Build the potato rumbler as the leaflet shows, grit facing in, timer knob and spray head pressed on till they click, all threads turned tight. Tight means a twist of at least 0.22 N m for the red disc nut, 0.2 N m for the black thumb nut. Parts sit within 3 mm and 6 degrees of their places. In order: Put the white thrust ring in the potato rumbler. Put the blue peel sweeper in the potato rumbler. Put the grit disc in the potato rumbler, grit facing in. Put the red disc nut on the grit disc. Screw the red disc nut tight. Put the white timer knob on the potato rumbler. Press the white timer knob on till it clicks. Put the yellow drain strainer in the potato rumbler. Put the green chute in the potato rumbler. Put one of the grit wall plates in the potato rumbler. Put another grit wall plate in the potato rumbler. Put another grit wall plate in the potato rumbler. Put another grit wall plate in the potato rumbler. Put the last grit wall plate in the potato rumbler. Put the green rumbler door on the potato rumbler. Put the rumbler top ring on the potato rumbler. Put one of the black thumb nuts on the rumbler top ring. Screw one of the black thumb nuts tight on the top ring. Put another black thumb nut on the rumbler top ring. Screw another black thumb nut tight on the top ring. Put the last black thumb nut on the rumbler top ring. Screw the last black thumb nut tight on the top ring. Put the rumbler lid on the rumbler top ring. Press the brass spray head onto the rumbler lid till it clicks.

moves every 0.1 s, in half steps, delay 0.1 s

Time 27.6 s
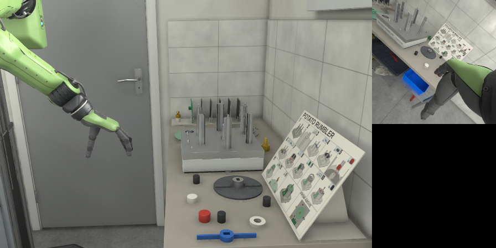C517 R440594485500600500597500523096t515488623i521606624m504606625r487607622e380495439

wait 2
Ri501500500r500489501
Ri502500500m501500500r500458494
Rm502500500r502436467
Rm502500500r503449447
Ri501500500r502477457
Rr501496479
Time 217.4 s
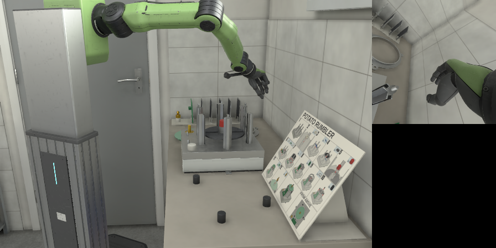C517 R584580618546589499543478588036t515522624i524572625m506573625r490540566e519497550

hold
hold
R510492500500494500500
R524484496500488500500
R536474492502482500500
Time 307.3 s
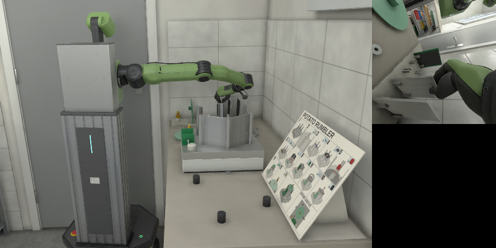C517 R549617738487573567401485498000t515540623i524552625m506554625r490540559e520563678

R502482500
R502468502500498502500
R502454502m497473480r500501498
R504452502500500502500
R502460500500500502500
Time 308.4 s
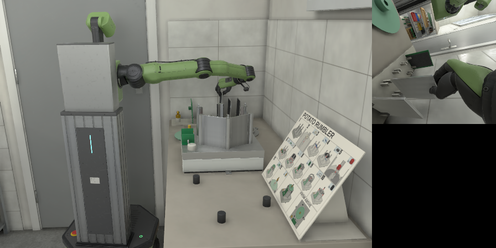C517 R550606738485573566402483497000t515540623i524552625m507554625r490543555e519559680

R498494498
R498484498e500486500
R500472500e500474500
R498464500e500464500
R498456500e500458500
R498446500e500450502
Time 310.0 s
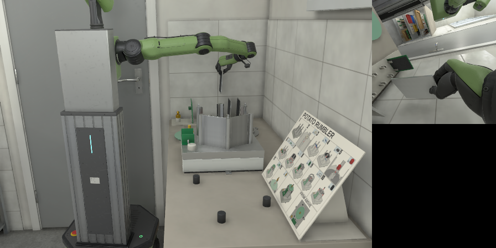C517 R550572738484573566402482496000t515540623i524552625m507554625r490543555e519527680

R498452500t509549463i493473483m497472480e500454500
R498450500e500454502
R498450498e500454502
R498452498e500454500
R498452498e500454500
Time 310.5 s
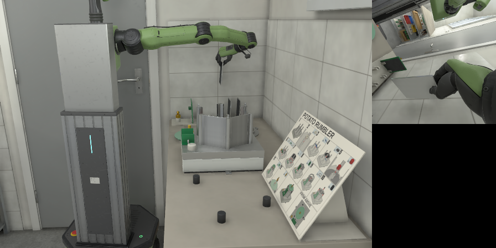C517 R550559738484573566402482497000t515540623i523552625m506553625r490543555e519514680

R498452500e500454500
R498454500e500454500
R498462500e500456500
R498474500e500468500
R498484500e500482500
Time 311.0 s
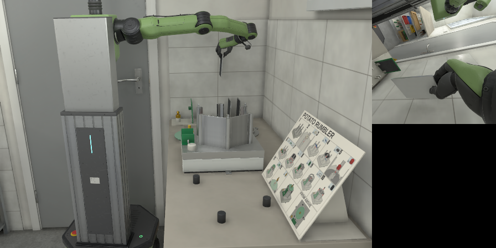C517 R550549738485573566402483497000t515540623i523552625m506553625r490543555e519503680

hold
hold
hold
hold
R492520488500486494500
R486542480502474488500
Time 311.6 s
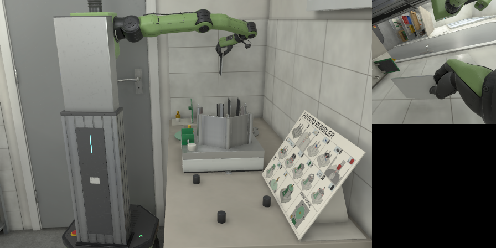C517 R550549738485573566402482497000t515540623i523552625m506553625r490543555e519502680

R488536484502478490500
hold
hold
hold
hold
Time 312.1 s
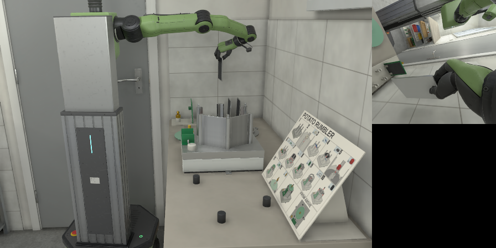C517 R548555735481574565402488484000t515540623i523552625m506553625r490543555e519503682

hold
B495500502
B487500507
B476500512
Rt509548464 B466499517
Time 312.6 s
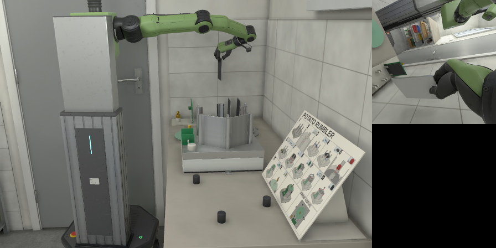C517 R546555733480574564402488483000t515540623i523552625m506553625r490543555e518503679

B457499522
R498498498 B450499526
B443499528
B437498531
B433498533
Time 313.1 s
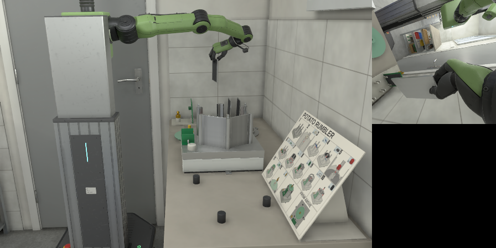C517 R537555721474574562404488473000t515540623i523552625m506553625r490543555e515503664

B430498534
B429498534
B429497535
B430497535
B432498532
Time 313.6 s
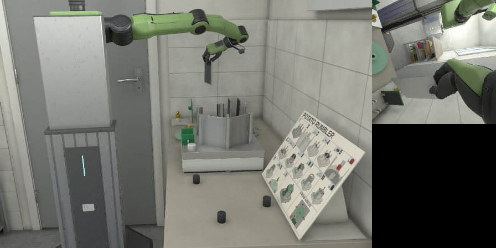C517 R527555702466574558408489461000t515540623i523552625m506553625r490543555e512503643

B437498529
B442498527
B450498525
R498500504 B457499519
B466499515
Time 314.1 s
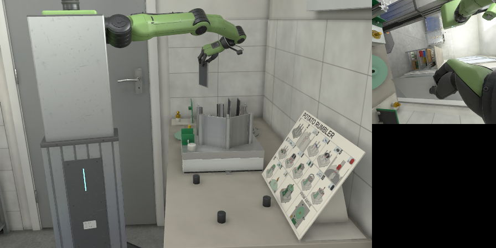C517 R521555686461574555413489453000t515540623i523552625m506553625r490543555e511503626

R500500500 B475499511
B485499507
B494500500
B500500490
B501500476
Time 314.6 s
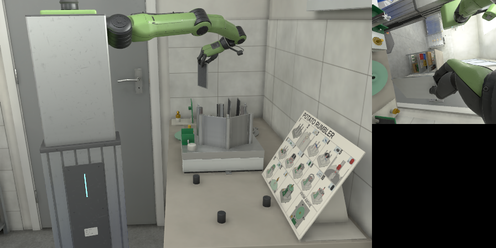C517 R521555680460574554413488452000t515540623i523552625m506553625r490543555e513503620

R502498500 B500500461
R504496494 B500500447
R504496492 B500500436
B500500428
R500500498 B500500426
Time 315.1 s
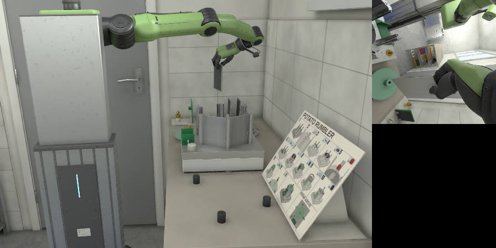C517 R544555653471574561405489470000t515540623i523552625m506553625r490543555e523503597

B500500427
Rt508548465m497472479 B500500430
R498498500 B500500437
B500500449
R498498504 B500500463
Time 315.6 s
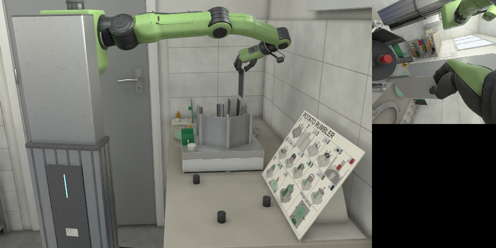C517 R561555619486574566401488491000t514540623i523552625m506553625r490543555e528503571

R496498506 B500500478
hold
R498498506
hold
hold
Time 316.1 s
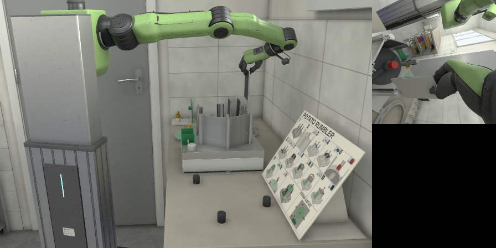C517 R564555611489574567401489497000t514540623i523552625m506553625r490543555e529503561

hold
R500508490
R498518480498498500500
R498524474
R500522472
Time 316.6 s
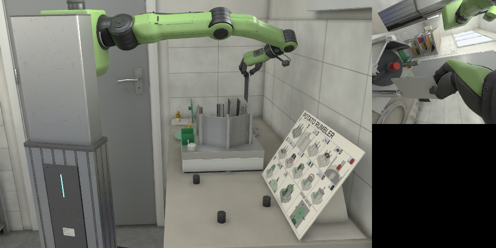C517 R564558608488574566401488496000t514540623i523552625m506553625r490543555e529505561

R500520474500498500500
R498516476
R498510482498498500500
R498508488
hold
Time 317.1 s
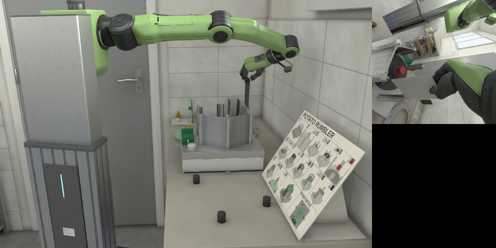C517 R564562602487574566401488495000t514540623i523552625m506553625r490543555e529507559

hold
hold
R500498498
hold
R500498500
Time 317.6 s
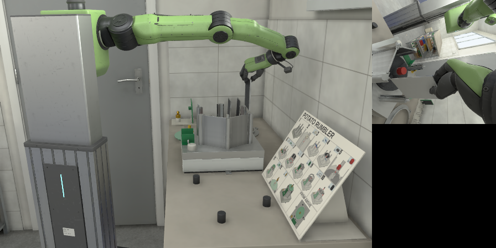C517 R564562602488575565401488495000t514540623i523552625m506553625r490543555e529507559

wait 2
R498502500
R500512500e500514500
R500522500e500524500
R500518500e500522500
R500506500
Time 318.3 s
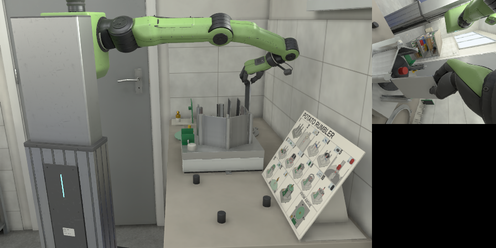C517 R564565602488575565401488495000t514540623i523552625m506553625r490543555e529510559

hold
R498498500
hold
hold
R500502500
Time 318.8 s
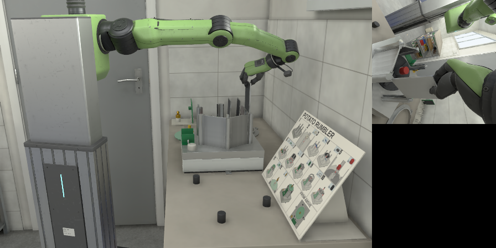C517 R564566602488575565401488495000t514540623i523552625m506553625r490543555e529511559

R498510500e500512500
R498522500e500526500
R500538500m497471478e500540500
R502550500e500546500
R500558500e500550498
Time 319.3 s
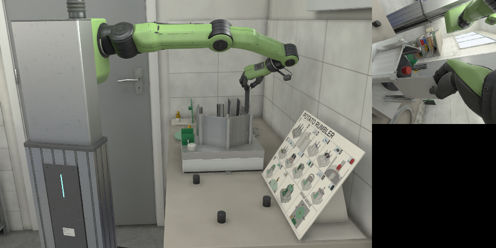C517 R564572602488575565401488495000t514540623i523552625m506553625r490543555e529518559

R500554500e500548498
R500546500e500546500
R500542500e500546500
R500546500e500546500
R500548500e500546500
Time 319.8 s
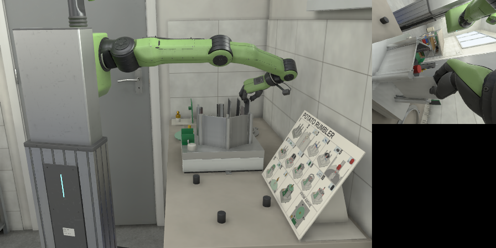C517 R564586602488575565401489495000t514540623i523552625m506553625r490543555e529531559

R500546500e500546500
R500540500e500544500
R500532500e500542502
R500518500e500526502
hold
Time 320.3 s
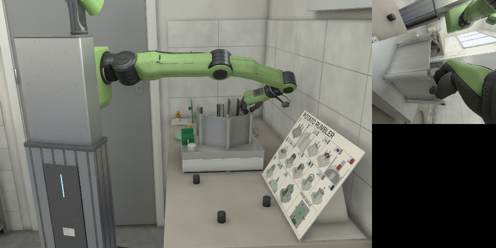C517 R564597602488575565401488495000t514540623i523552625m506553625r490543555e529542559

hold
hold
R498500500
hold
Rt503528487i497486493m499484490
Rt501500500i500499500m500499500
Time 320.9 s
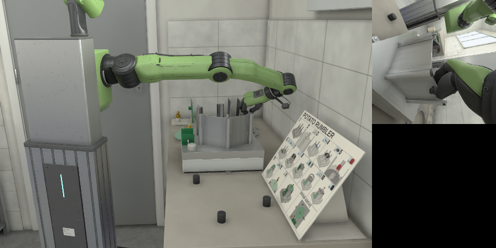C517 R564597602487575565401488495000t514540623i523552625m506553625r490543555e529542559

Rt500499500i500501500m500501500
Rt500498500i500503500m501503500
Rt500498499i500504499m500504499
Rt500495500i500507500m500506500r500499503
Rr500498506
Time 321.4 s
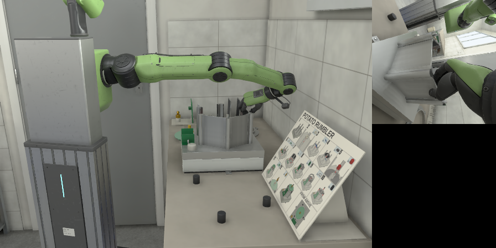C517 R564597602487575565401488495008t514535624i524557625m506558625r490543556e529542559

Rt501497501r500497507
Rr500498506
Ri500501500r500500505
hold
hold
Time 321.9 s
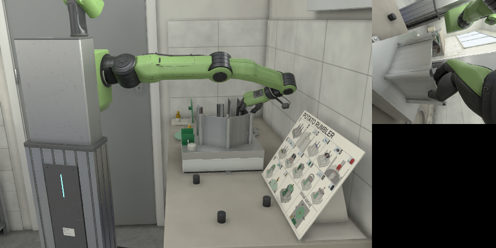C517 R564597602488575565401488495015t515532625i524562625m506561625r490540565e529542559

R500496500r500500501
R500482500e500482500
R500464502e500464500
R498452502e500454500
R498452500e500454500
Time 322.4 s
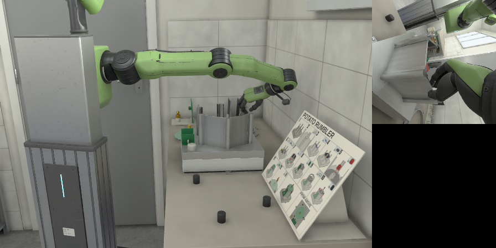C517 R564592602488575565401488495015t515532625i524562625m506561625r490540566e529538559

R498458500e500456500
R500474500e500466498
Re500486498
hold
R500500500
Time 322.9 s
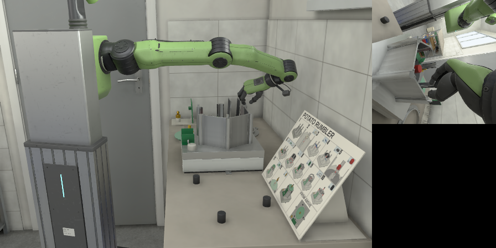C517 R564585602488575565401488495015t515532625i524562625m506561625r490540566e529529559

hold
hold
R512492500506512500500t500496500i500503500m500504500
R530484500512524500500
R548478499518540500500t500497500i500503500
R562476503524550504500
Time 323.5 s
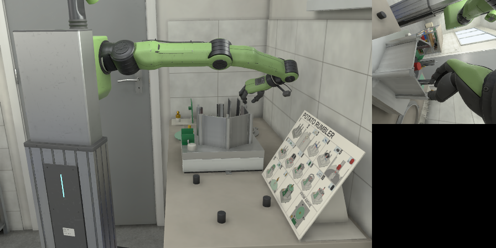C517 R567583602493572569401488502020t515529625i524564625m506564625r490540566e529531557

R568476505528556508500
R570476505528556510500
R572476505530556512500
R574476505530554514500
R574478503532554518500
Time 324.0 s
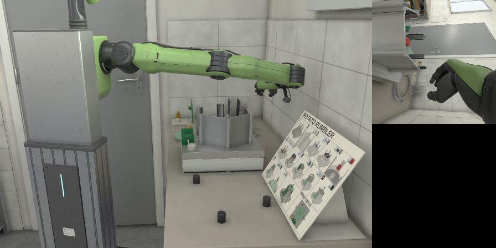C517 R588575604528553580416473547022t515528625i524565625m506565625r490540566e528542550

R570480501532550520500
R558486501526540518500
R542490499518528512500
R522494500510516506500
hold
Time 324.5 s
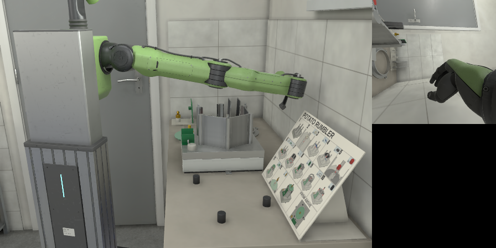C517 R603571604548542577440451564022t515528625i524565625m506565625r490540566e527547552

hold
hold
B496500505
B485500518
B470499537
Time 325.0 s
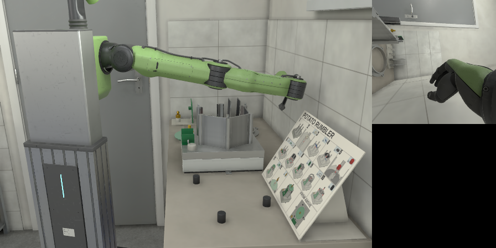C517 R603571605549541577442449564022t515528625i524565625m506565625r490540566e527548552

R496496498 B457498553
B451497561
B451497560
R500502502500500500500 B458498552
B470499536
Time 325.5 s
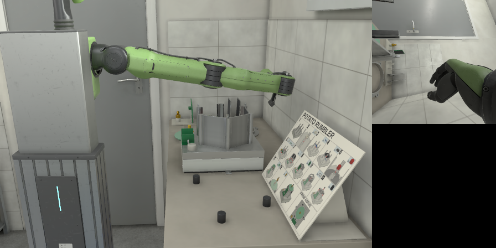C517 R586571622533541585430450551022t515528625i524565625m506565625r490540566e523548555

R500502502 B487500517
R500500502 B503500507
R500502502 B518500508
B532500518
R498502508 B544501527
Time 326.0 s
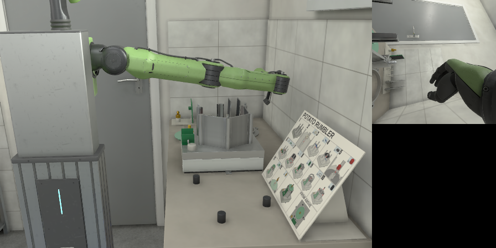C517 R580571634527541587427449546022t515528625i524565625m506565625r490540566e520548564

B553501533
B560502536
B564502538
R498498502 B565502539
B564502537
